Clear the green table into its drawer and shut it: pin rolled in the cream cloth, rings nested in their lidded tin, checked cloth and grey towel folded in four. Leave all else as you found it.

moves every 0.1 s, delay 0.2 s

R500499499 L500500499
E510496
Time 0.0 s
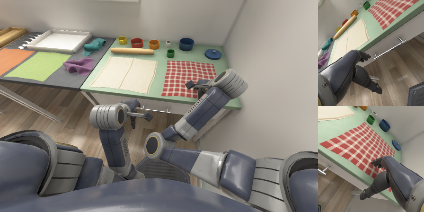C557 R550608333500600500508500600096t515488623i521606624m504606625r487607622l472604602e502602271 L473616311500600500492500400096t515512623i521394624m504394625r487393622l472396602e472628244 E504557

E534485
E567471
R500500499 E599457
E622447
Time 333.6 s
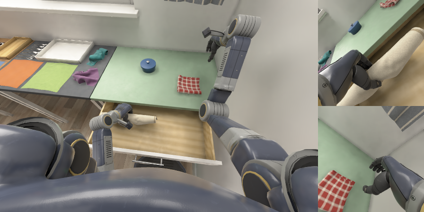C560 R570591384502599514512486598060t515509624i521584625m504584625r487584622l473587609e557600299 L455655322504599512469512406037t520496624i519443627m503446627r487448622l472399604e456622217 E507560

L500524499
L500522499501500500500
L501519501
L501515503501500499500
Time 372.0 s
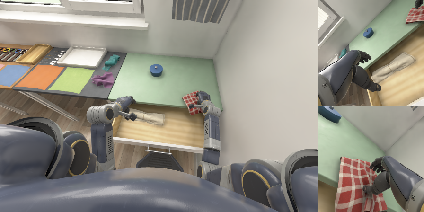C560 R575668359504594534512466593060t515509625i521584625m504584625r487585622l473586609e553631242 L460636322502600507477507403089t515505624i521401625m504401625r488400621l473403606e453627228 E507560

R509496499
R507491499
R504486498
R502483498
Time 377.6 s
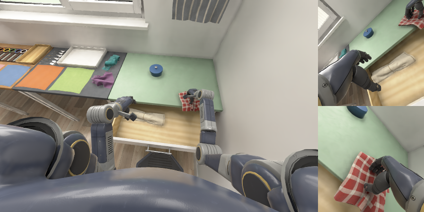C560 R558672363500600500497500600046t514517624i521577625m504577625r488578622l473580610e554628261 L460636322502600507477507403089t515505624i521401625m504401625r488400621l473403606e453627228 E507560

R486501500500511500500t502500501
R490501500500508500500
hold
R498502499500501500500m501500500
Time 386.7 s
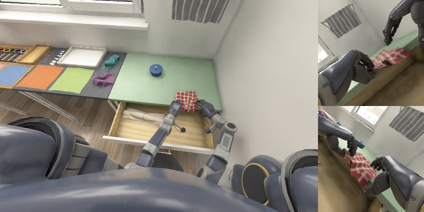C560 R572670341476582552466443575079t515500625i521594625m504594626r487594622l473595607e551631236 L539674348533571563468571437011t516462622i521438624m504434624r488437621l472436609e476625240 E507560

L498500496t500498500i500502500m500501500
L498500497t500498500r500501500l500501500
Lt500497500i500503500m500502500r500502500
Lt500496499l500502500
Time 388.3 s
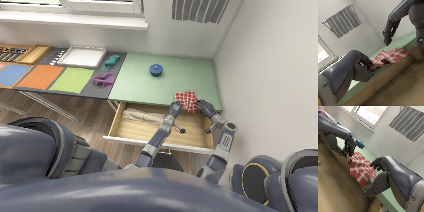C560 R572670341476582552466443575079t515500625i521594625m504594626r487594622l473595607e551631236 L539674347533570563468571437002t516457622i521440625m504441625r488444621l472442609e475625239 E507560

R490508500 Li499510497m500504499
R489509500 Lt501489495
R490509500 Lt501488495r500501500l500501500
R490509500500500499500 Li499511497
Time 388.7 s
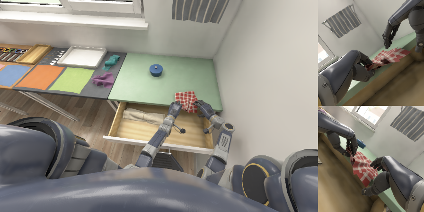C560 R569673341476582552466443574079t515500625i521594625m504594626r487594622l473595607e550631235 L539674347533570563468571437001t516457622i521441625m504441625r488445621l472443609e475625239 E507560

R492508500
R495506500
R498505500 Li500511496m500504498r500501500
R499505500 Lt501487495l500501500
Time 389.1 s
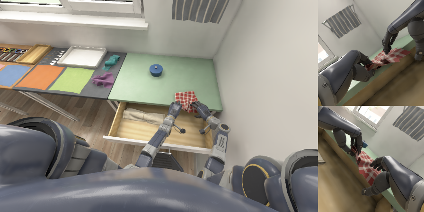C560 R566677341476582552466443575079t515500625i521594625m504594626r487594622l473595607e550631234 L539674347533570563468571438001t516457622i520441626m504442625r488446621l472444609e475625239 E507560

R499504499
hold
hold
hold
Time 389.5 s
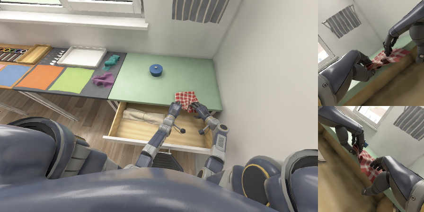C560 R565679341476582552466443574079t515500625i521594625m504594626r487594622l473595607e551631235 L539674347533570563468571437000t516457623i521441626m504442624r488447621l472445609e475625239 E507560

hold
R499500499
R499501499
hold
R499501500
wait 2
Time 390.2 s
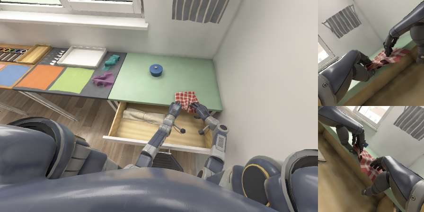C560 R565679341476582552466443574080t515500625i521594625m504595626r487594622l473595607e551631235 L539674347533570563468571437000t516457623i521441626m504442624r488447621l472445609e475625239 E507560

hold
Rm500499499
R501501499
R504500499
R506500499
R507500500m500498501
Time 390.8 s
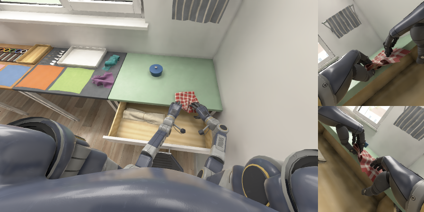C560 R566679341476582552466443574080t515500625i521595625m504595625r487594622l473595607e551631235 L539674347533570563468571437000t516457623i521441626m504442624r488447621l472445609e475625239 E507560

R507500500
R507500499
R507500499
R507500499i500498501m500497500
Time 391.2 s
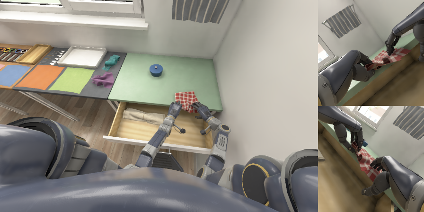C560 R568679341476582552465443574080t515500625i521595625m504595625r487594622l473595607e551631237 L539674347533570563468571437000t516457623i521441626m504442624r488447621l472445609e475625239 E507560

R506500499
R506500499
R507500499i499497500m500497500
R507500500
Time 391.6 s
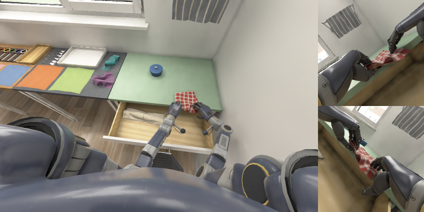C560 R572679341476582552465443574080t515500625i522595626m504595625r487594622l473595607e552631239 L539674347533570563468571437000t516457623i521441626m504442624r488447621l472445609e475625239 E507560

R507500500
R507500499
R505500499
Rm500501500
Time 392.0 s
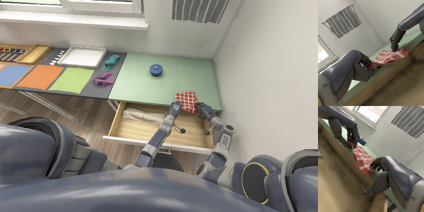C560 R574679341476582552465443574079t515500625i521594625m504593625r487594622l473595607e552631240 L539674347533570563468571437000t516457623i521441626m504442624r488447621l472445609e475625239 E507560

Ri499497500
Rm500502500
Ri499496500
R497499500501502500500
R492499500504504501500
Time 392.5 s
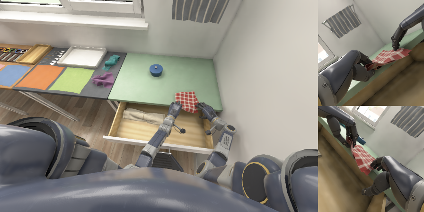C560 R576679341476582552465443574079t515500625i521595625m504594625r487594622l473595607e553631241 L539674347533570563468571437000t516457623i521441626m504442624r488447621l472445609e475625239 E507560

R487498500505505502500i500497501
R485498501505506503500
R487498503506507503500i501500501
R489499505506507502500i501502500
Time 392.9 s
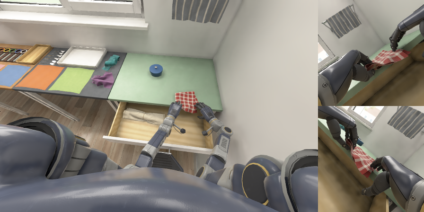C560 R572679341478579558471438573078t515500625i520591626m504594625r487594622l473595607e551631237 L538674347533570563468571437000t516457623i521441626m504442624r488447621l472445609e475625239 E507560

R490500507506508501500i500503500
R491500508506508501500i500502499
R492500508504506501500
R494499509
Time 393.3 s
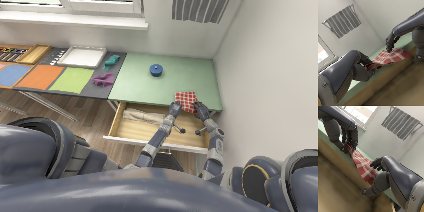C560 R568679345483572567483431570079t515500625i521594626m504594625r487594622l473595607e550631232 L539674347533570563468571437000t516457623i521441626m504442624r488447621l472445609e475625239 E507560

R497499509501501500500
R497499509
R497499509
R497499510
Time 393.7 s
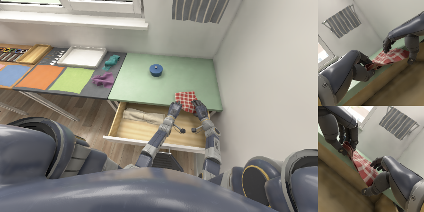C560 R566679349485571569485429569079t515500625i521594625m504594625r487594622l473595607e551631233 L539674347533570563468571437000t516457623i521441625m504442624r488447621l472445609e475625239 E507560

R498499507t500501500i500498500m500499500r500494500l500496502
R499498502t500507501i500494501m500498500l500495502
R500497498t500503500i500496500m500495500r500497500l500498501
R500497497t500502499
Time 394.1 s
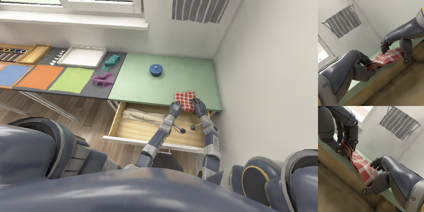C560 R566678352485571569485429569076t515501625i521592625m504593625r487590622l473591608e551631235 L539674347533570563468571437000t516457623i521441625m504442624r488447621l472445609e475625239 E507560

R500497497t500500499i500497500m500495500r500498500l500499500
R500497497t500503500
R500497497t500505500i500495500m500495500r500496500l500496501
R499497497t500503500i500499500m500499500r500494500l500495500
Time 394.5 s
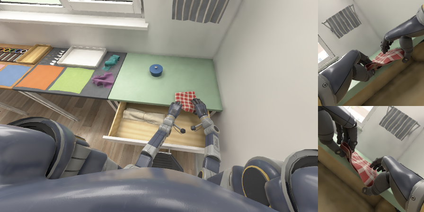C560 R566677351485571569485429569069t515504624i521588625m504588625r487589622l473590609e551631235 L539674347533570563468571437000t516457623i521441625m504442624r488447621l472445609e475625239 E507560

R499497497t500507500i500497500m500498500l500495500
R499497497t500504500i500497500m500496500
R500497497t500504500m500498500r500496500l500497500
R500497497i500498500m500497500r500497500l500498500
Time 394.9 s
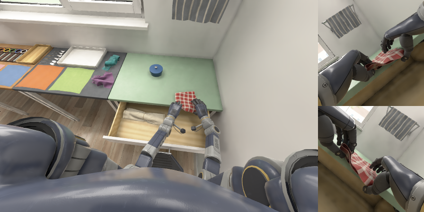C560 R566676350485571569485429569060t515510625i521584625m504585625r487583622l473584609e551631233 L539674347533570563468571437000t516457623i521441625m504442624r488447621l472445609e475625239 E507560

R500497497t500504500i500495500m500495500r500496500l500496500
R500498497t500504500
R500498496t500504500i500495500m500495500r500496500l500495500
R500498496t500504500i500496500m500495500l500497500
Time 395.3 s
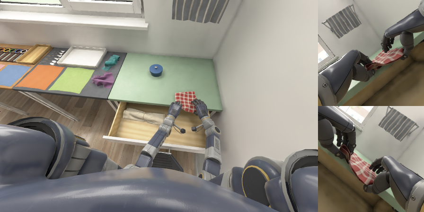C560 R566675349485571569485429569051t515514624i521580625m504580625r487579622l473581609e551631232 L539674347533570563468571437000t516457623i521441625m504442624r488447621l472445609e475625239 E507560

R499498496t500504500i500495500m500495500r500495500l500495500
R499498497t500504500i500495500m500496500l500497500
R500498497t500504500i500495500m500495500r500495500l500495500
R500499496t500504500l500497500
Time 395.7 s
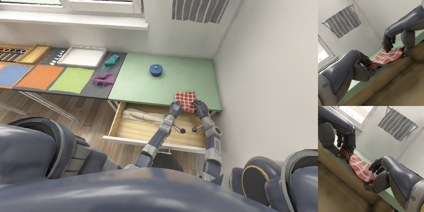C560 R566675348485571569485429569041t515518624i521574625m505574625r487574622l473576609e550631231 L539674347533570563468571437000t516457623i521441625m504442624r488447621l472445609e475625239 E507560

R500499496t500505500i500495500m499495500r500495500l500495500
R499498496t500505500l500497500
R499498496t500505500i500495500m500495500r500495500l500495500
R500498496t500505500l500497500
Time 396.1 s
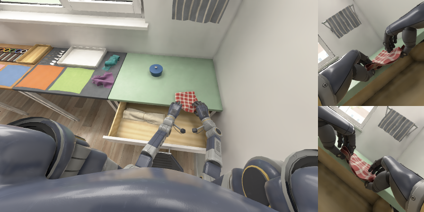C560 R566674346485571569485429569029t515524625i521568625m504568625r488568622l472570609e550630229 L539674347533570563468571437000t516457623i521441625m504442624r488447621l472445609e475625239 E507560

R500498497t500505500i500495500m500495500r500495500l500495500
R500499497t500503500i500499500m500499500
R499500496t500506498i500496499m500498499r500494500l500494500
R500500496t500503500i500496500m500496500r500497500l500497500
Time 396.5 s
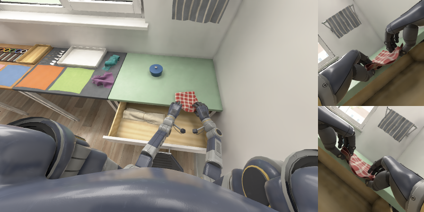C560 R566674345485571569485429569018t515530625i521563626m504563625r488563622l472565609e549630228 L539674347533570563468571437000t516457623i521441625m504442624r488447621l472445609e475625239 E507560

R500499497t500504500i500495500m500495500r500496500l500496500
R500499497i500496500m500496500
R499500496t500504500i500495500m500495500r500494500l500495500
R499500496t500504500i500495500m500495500r500494500l500495500
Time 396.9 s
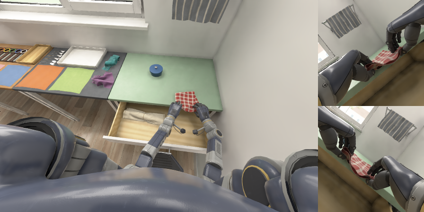C560 R567674344485571569485429569010t515534624i521559625m504559625r488559622l472561609e549630228 L539674347533570563468571437000t516457623i521441625m504442624r488447621l472445609e475625239 E507560

Rt499504500i500495500m500495500r500494500l500495500
Rt499504500i500494500m500494500r500494499l501495500
Rt500505500i500494499m500494500r500494499l501495500
R500500499t500506499i500493498m500494499l500495500
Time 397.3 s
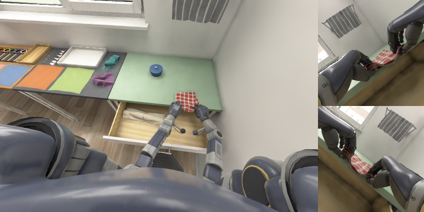C560 R567674343485570569485429569002t515537625i521554626m504554626r487551622l472554609e549630227 L539674347533570563468571437000t516457623i521441625m504442624r488447621l472445609e475625239 E507560

Rt500508499m500498499r500498500
Rt501511497i500493498m500496498l500498500
Rt502518494i499490496m501494497
Rt502523491i498486495m501491496
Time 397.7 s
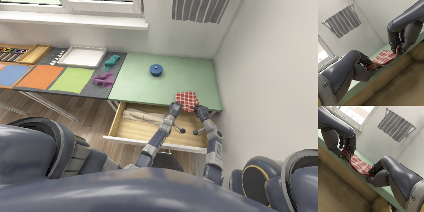C560 R567674343485570569485429569000t515537626i522553626m504553627r487547621l472549609e549630227 L539674347533570563468571437000t516457623i521441625m504442624r488447621l472445609e475625239 E507560

hold
hold
Ri499486495
Rt503524491 L499500500499500500500
R500495501498500500500 L499494501498500500500
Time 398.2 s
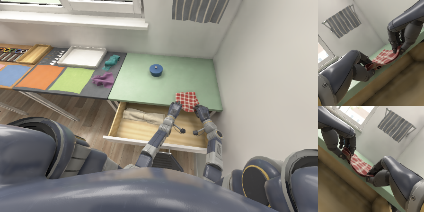C560 R567674343485570570485429569000t514537626i520552626m504552626r487547621l472549609e549630227 L539674347533570563468571437000t516457623i521441625m504442624r488447621l472445609e475625239 E507560

R500489502496500501500 L499488502496500501500
R500484503495500501500 L500485502495500501500
R500483503495500500500 L500483502496500500500
R500483503496500500500 L500483502496500500500
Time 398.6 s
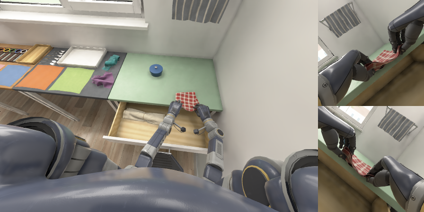C560 R567671343484573567485432571000t514537626i519552626m504551626r487547621l472549609e549630226 L538671347532573560467568434000t516457623i521441625m504442624r488447621l472445609e475625238 E507560

R501484504496500500500 L499483503496500501500
R501484505495500501500 L499484504495500501500
R500484505495500501500 L500484505495500500500
R500485505496500500500 L500485506496499500500
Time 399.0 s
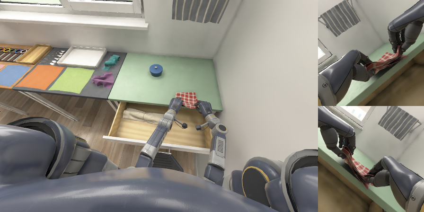C560 R567663346484578560486437577000t514537626i519552626m504551626r487547621l472549609e549630227 L539663349531578554466562429000t516457623i521441625m504442624r488447621l472445609e477624237 E507560

R500485506496500500500 L500485506496500500500
R500485506495500501500 L500484506495500500500
R500485506495500501500 L499485506495500501500
R500490503 L499490504
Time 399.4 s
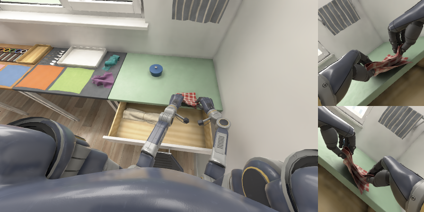C560 R568658348483581556486442580000t514537626i519552626m504551626r487547621l472549609e550630229 L539658351531581549466558426000t516457623i521441625m504442624r488447621l472445609e478624238 E507560

L499496501
R499499499
hold
hold
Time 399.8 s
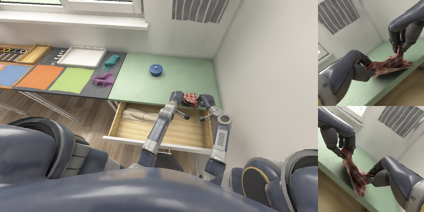C560 R568655349482583553487445582000t514537626i519552626m504551626r487547621l472549609e550631231 L539655353530583546466555424000t516457623i521441625m504442624r488447621l472445609e480623240 E507560

hold
L499500499
L498500499
L498500499
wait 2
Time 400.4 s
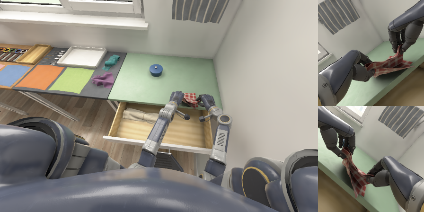C560 R568655349482583553487445582000t514537626i519552626m504551626r487547621l472549609e550631231 L539655353530583546466555424000t516457623i521441625m504442624r488447621l472445609e480623240 E507560

R499506496502499499500 L499506496503500499500
R498513493505499499500 L499513492505500499500
R498516492506500499500 L499516490506500499500
R498516492506500499500 L499516491506500499500
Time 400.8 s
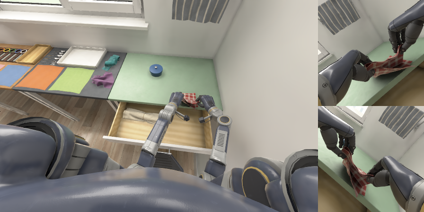C560 R567658348482581556485442580000t514537626i519552626m504551626r487547621l472549609e550630230 L539658351531581549466558426000t516457623i521441625m504442624r488447621l472445609e478624238 E507560

R498515493505500499500 L499515493506500499500
R499515494505500499500 L499515495505500499500
R499514495504500500500 L499514496504500500500
R498513496504500500500 L499513496504500500500
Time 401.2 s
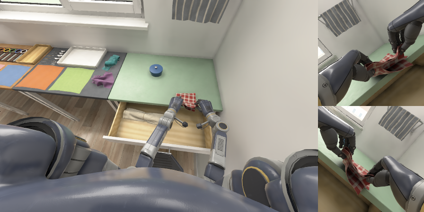C560 R567664346484577561485437576000t514537626i519552626m504551626r487547621l472549609e549630227 L539664349532577556467564431000t516457623i521441625m504442624r488447621l472445609e477624237 E507560

R498512496504500499500 L499512496504500499500
R499512496504500499500 L499513496504500499500
R499513497504500499500 L499513496504500500500
R499512497504500500500 L499512497503500500500
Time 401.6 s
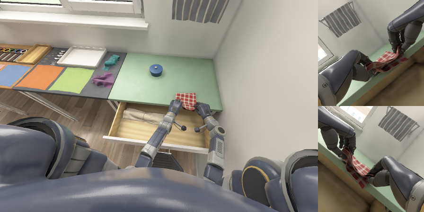C560 R567670344484574566484432572000t514537626i519552626m504551626r487547621l472549609e549630227 L538670348532573560468568435000t516457623i521441625m504442624r488447621l472445609e476625238 E507560

R499507498502500500500 L499507498
hold
L499500499500500500500
hold
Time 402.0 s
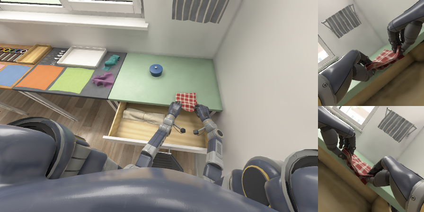C560 R567673344484571569484429569000t514537626i519552626m504551626r487547621l472549609e549630228 L539674347533571563468571437000t516457623i521441625m504442624r488447621l472445609e475625239 E507560

hold
L499501503
L499501505t501489496i499510497m501503499
L499501503497500502500t501492497i499508497
L499500501493500504500t500493497m500503499
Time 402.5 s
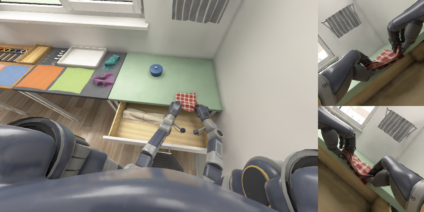C560 R567673344484571569484429569000t514537626i519552626m504551626r487547621l472549609e549630228 L539674348533571563468571437000t516457623i521442625m504442624r488447621l472445609e476625240 E507560

L499500500492500504500t500496498i500505498m500502499r499499500l500498500
L499500499492500504500t500503500i500501499m499500500r499495500l500495500
L499500499491500505500t499508501i500499500m500499500r500493500l500494500
L499500499491500505500t499510502i500497501m500497501r500493500l500493500
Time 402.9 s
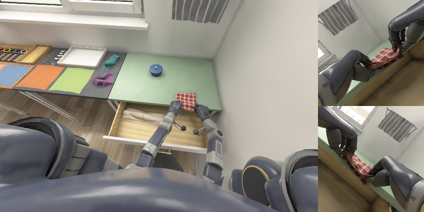C560 R567673344484571569484429569000t514537626i519552626m504551626r487547621l472549609e549630228 L538674348529578555464562430002t516459623i521442625m504441625r487445621l472443609e477624239 E507560

R500500499 L499499499492499504500t500509502i500497501m501497501
L499498499492500504500i500495500m500495500r500496500l500495500
L499498499492500504500t500502500i500496500m500496500
L499499499492500504500i500497500m500497500
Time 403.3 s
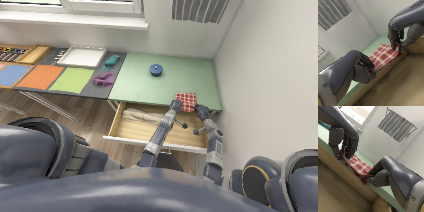C560 R567673344484571569484429569000t514537626i519552626m504551626r487547621l472549609e549630227 L538674347523587544460550423016t515469625i521438626m504438625r487438621l472436609e482622239 E507560

L499499499i500499500m500500501
L499499499i500501500m500501500
L499499497506500497500m500502500
L499500496511500494500
